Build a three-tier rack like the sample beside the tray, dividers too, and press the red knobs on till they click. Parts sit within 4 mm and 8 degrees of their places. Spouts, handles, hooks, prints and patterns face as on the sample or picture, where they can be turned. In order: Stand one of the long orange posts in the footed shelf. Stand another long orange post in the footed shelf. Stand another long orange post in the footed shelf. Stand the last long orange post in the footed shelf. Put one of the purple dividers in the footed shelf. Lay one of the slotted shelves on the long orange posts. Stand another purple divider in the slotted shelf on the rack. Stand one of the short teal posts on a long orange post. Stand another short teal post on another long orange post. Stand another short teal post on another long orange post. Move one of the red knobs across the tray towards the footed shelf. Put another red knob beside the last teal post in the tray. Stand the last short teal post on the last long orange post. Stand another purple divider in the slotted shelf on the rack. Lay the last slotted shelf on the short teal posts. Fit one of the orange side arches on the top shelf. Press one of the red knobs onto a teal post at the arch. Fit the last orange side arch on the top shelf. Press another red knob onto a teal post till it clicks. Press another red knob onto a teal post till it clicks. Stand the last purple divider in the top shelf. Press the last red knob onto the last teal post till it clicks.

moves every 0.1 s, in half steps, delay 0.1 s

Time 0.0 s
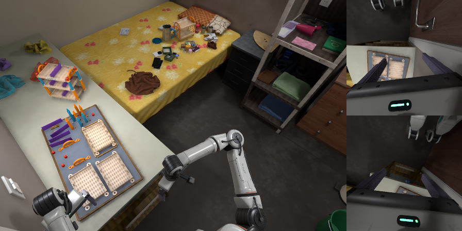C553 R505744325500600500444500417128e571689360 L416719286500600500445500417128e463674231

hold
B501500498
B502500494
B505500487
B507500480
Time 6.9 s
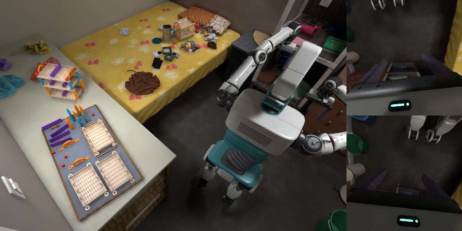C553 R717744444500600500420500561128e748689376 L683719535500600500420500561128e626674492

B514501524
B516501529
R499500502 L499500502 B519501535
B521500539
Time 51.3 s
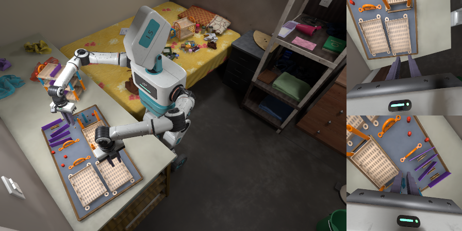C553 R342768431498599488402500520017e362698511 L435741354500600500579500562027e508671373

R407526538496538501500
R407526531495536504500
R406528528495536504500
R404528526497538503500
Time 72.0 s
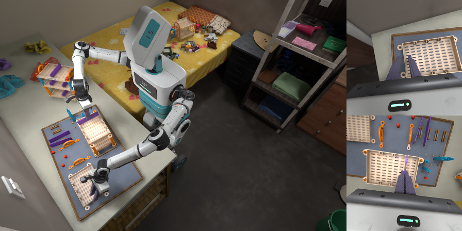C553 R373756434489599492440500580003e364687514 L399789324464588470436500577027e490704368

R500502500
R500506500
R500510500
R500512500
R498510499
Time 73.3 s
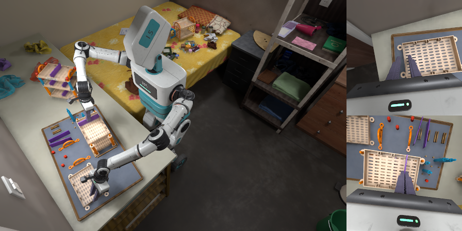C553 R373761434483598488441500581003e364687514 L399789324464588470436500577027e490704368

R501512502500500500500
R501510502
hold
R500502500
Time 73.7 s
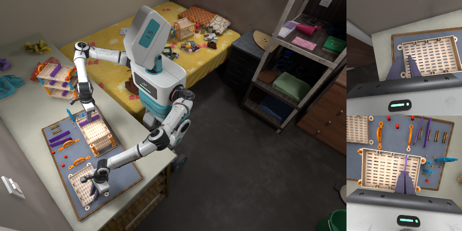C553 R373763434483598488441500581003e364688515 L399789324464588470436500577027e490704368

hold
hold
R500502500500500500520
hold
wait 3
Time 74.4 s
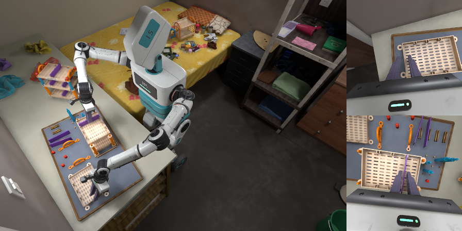C553 R373763434484598488441500581023e364688515 L399789324464588470436500577027e490704368

hold
R500490500
R500472500
R500448500
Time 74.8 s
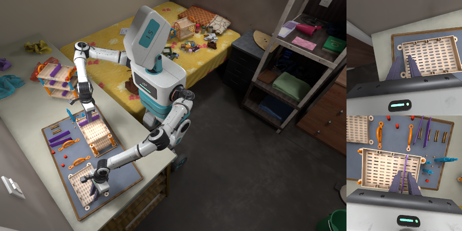C553 R373762435483598488441500581023e364688515 L399789324464588470436500577027e490704368

R500428500
R489432512503500497500
R468456532506500492500
R453496547507500490500
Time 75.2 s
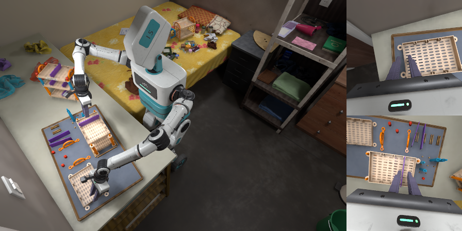C553 R371748436485598489441500581023e365684516 L399789324464588470436500577027e490704368

R447536553507500490500e492524542
R447562553509500489500e491530540
R449570553507500490500
R453566547508500491500
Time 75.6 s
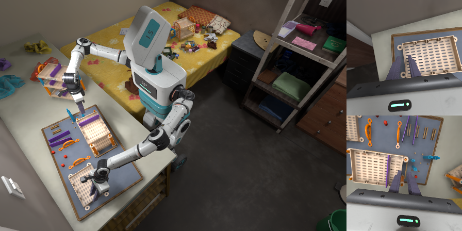C553 R360756448494600495441500580023e363688525 L399789324464588470436500577027e490704368

R462556540506500492500
R471544529505500494500
R478532523503500497500
R487518514
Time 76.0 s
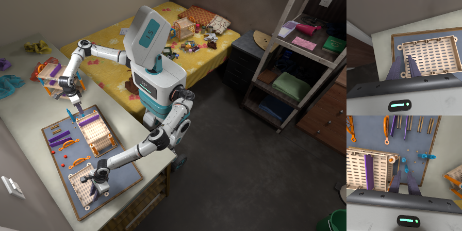C553 R352768456499600499441500580023e362695531 L399789324464588470436500577027e490704368

R495506506502500499500
hold
hold
hold
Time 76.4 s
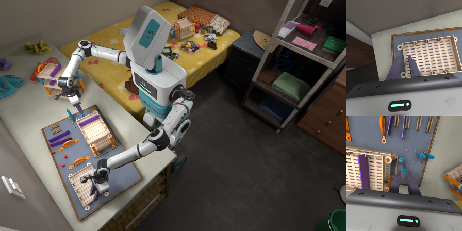C553 R351769457500600500441500580023e362696531 L399789324464588470436500577027e490704368

hold
R500522500
R498542501
R499544502
R500532500
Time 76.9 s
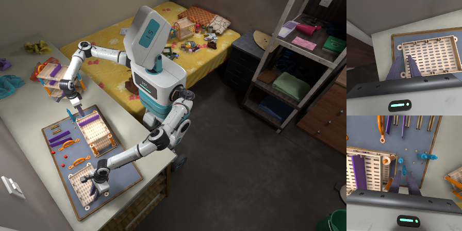C553 R351775457500600500441500580023e362698531 L399789324464588470436500577027e490704368

hold
R500504500
hold
hold
R500500500500500500478
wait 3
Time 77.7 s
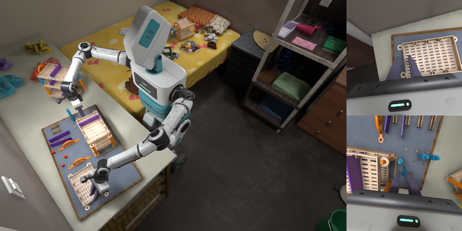C553 R351778457500600500441500580023e362699531 L399789324464588470436500577027e490704368

hold
hold
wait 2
R500490500
R500470500
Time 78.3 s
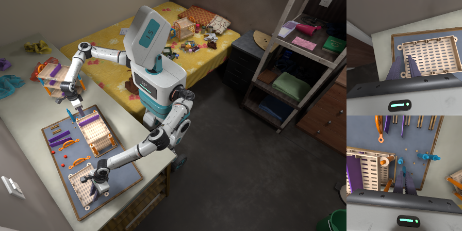C553 R351778457500600500441500580008e362699531 L399789324464588470436500577027e490704368

R500444500
R499422502e506470507
R497406505e508462506
R494398508e509462503
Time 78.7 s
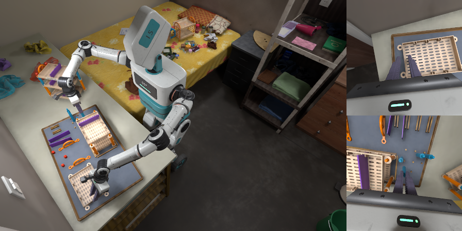C553 R351767457500600500441500580008e362696532 L399789324464588470436500577027e490704368

R496394507
R502394501
R523408485
R550428464
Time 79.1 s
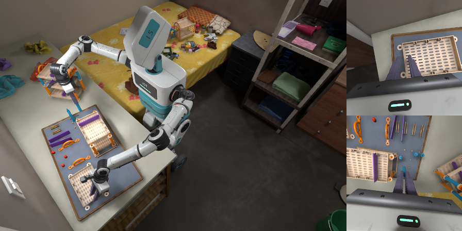C553 R350744459500600500441500580008e364688532 L399789324464588470436500577027e490704368

R572452448
R581470436e511466445
R585484433e514468440
R585490433e516474435
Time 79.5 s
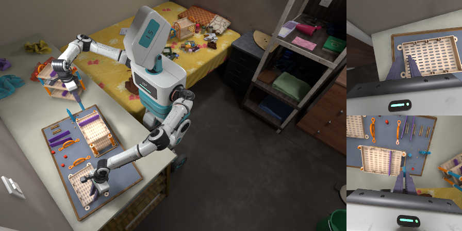C553 R364732448499600500441499580008e366680522 L399789324464588470436500577027e490704368

R587494433e519478436
R585494433 L500500500
R585494433
R587496433
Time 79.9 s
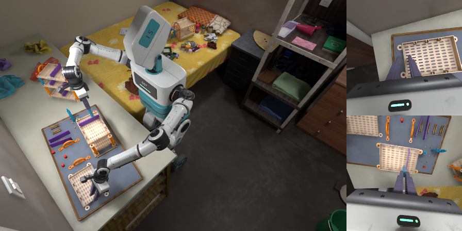C553 R383730434499600501441499580008e371674507 L399789324464588470436500577027e490704368

R587502435
R585510435
R574520441498498499500
R559532453
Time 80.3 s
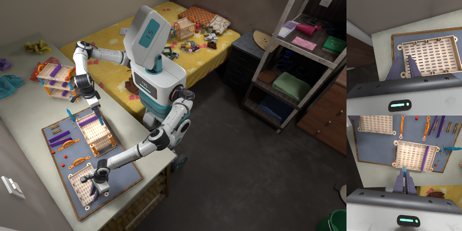C553 R402731419499600501441499580008e378672490 L399789324464588470436500577027e490704368

R539538470
R519536486
R507526494
hold
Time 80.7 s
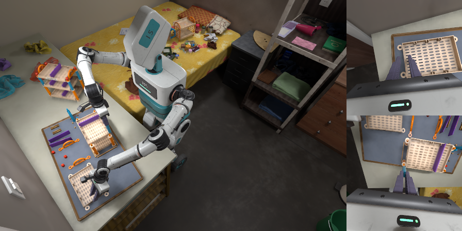C553 R411738412500600500440500580008e382674481 L399789324464588470436500577027e490704368

R500502500
hold
hold
hold
R492506494
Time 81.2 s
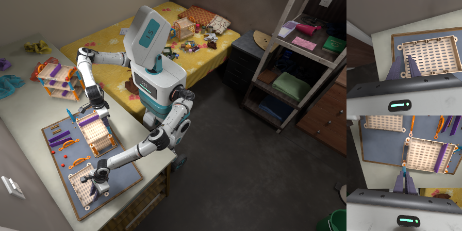C553 R411740412500600500440500580008e382675481 L399789324464588470436500577027e490704368

R486514489
R490518493e503502495
R497516497
R502516499
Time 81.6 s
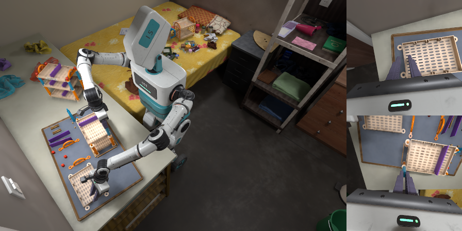C553 R409743410500600500440500580008e382676481 L399790324464588470436500577027e490704368

R501522502
R500530500
R498534501
R498540501
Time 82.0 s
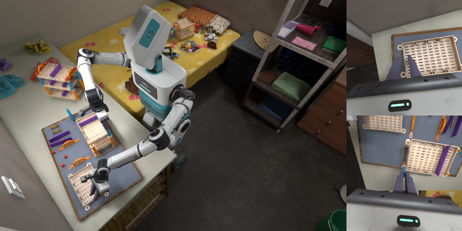C553 R409745410500600499440501580008e382676481 L399789324464588470436500577027e490704368

R498540501
R498532501
R498530501
R498518501
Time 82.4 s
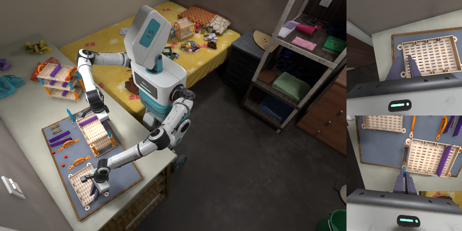C553 R410746410500600499440501580008e381677480 L400789324464588470436500577027e490704368

R498506501
R499502502
hold
hold
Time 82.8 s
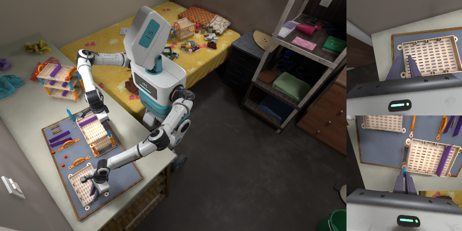C553 R409746410500600499440501580008e381677480 L399789324464588470436500577027e490704368

hold
R500502500502502499515
hold
hold
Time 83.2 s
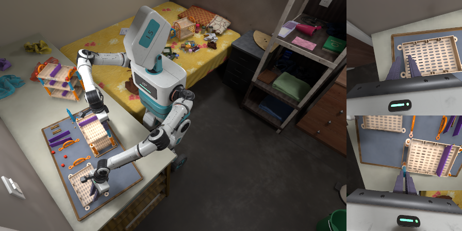C553 R409746410500600500440500580008e381677480 L399789324464588470436500577027e490704368

hold
hold
hold
R500496500
R500480500
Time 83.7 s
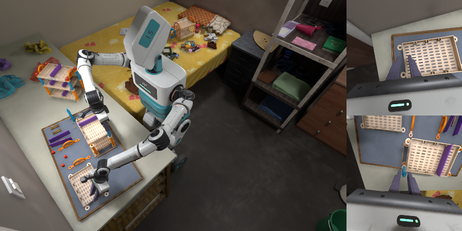C553 R409747410500600500441500580023e381677480 L399789324464588470436500577027e490704368

R500456500500498500500
R498432501500496500500
R493420504500492500500
R464436521500480500500
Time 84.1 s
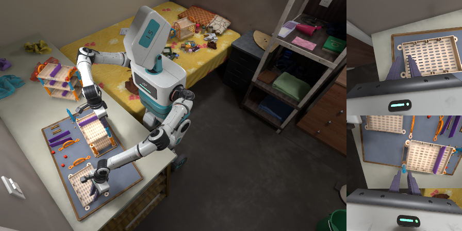C553 R409735410500600500439500579023e383674481 L399789324464588470436500577027e490704368

R437464540500468500500
R417500550500464500500
R415528550500462500500
R415542550501462502500
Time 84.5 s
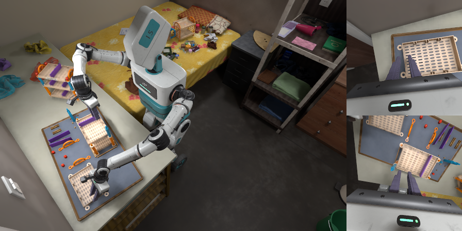C553 R395730419500600500422501563023e378674489 L399789324464588470436500577027e490704368

R417548550501462502500
R417550550502462501500
R417550550502464499500e471532557
R419548549500464500500
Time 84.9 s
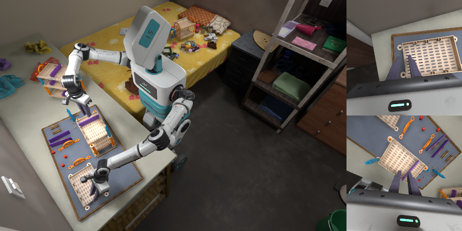C553 R377741430500600500408500538023e368682502 L399789324464588470436500577027e490704368

R419548549500462500500
R419550549501462502500
R417550550501462502500
R417548550501462502500
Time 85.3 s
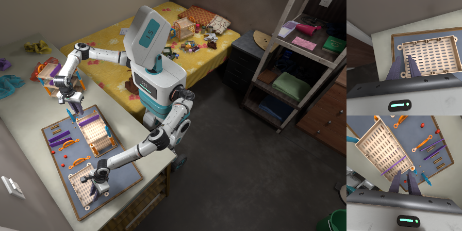C553 R359751441500600500401500511023e363690514 L399789324464588470436500577027e490704368

R419548549500462500500
R419548549500462500500
R418548547501464502500
R429542542501468502500
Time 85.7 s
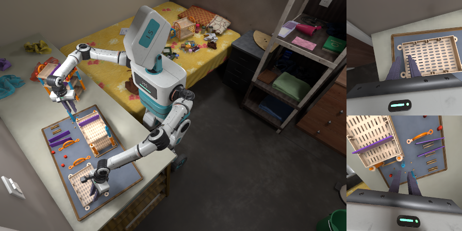C553 R341762451501600500401501483023e361697523 L399789324464588470436500577027e490704368

R444534535501472502500e499512517
R457524525499480502500e499506511
R470516517500486500500e502502506
R485508506e499504498
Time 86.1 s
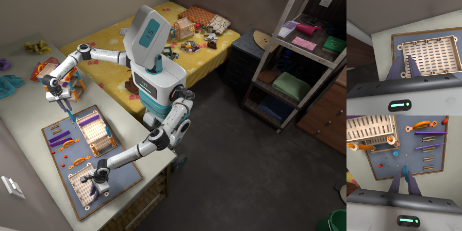C553 R329769459500600500406500465023e361700527 L399789324464588470436500577027e490704368

R496502501e500502500
R500500500
hold
hold
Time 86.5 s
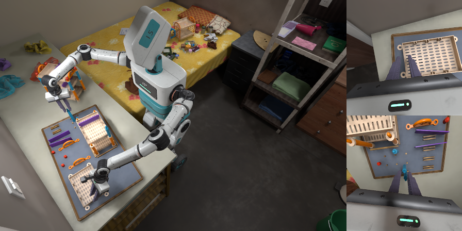C553 R328770459500600500407500463023e361701526 L399789324464588470436500577027e490704368

hold
R499522498
R498542499
R498544501
R500530500
